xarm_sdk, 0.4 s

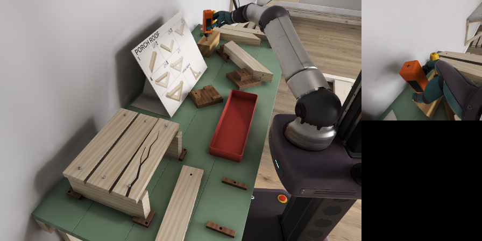R 342 -757 155, 82 6 -57, 7 -100 -1, 61, tips 15 8 125, 23 85 125, 6 85 125, -10 40 66, -21 39 59. Base. Camera 420 599 721, 3 -74 -67, -100 -5 0
arm.set_servo_cartesian([341.9, -757.3, 154.6, -179.4, -55.2, 3.6])
arm.set_gripper_position(543)
arm.move_thumb(15.3, 8.4, 124.5)
arm.move_index(23.2, 84.7, 125.2)
arm.move_middle(6.4, 84.8, 125.0)
arm.move_ring(-9.8, 40.2, 65.9)
arm.move_little(-21.5, 39.2, 59.3)
base.move(0.0, 0.0, 0.0)

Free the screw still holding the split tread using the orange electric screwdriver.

arm.set_servo_cartesian([345.9, -756.8, 155.2, -179.5, -55.3, 3.6])
arm.set_gripper_position(456)
arm.move_thumb(15.4, 13.4, 124.5)
arm.move_index(23.3, 79.6, 125.2)
arm.move_middle(6.5, 79.8, 125.0)
arm.move_ring(-9.8, 40.3, 65.7)
arm.move_little(-21.4, 39.2, 59.6)
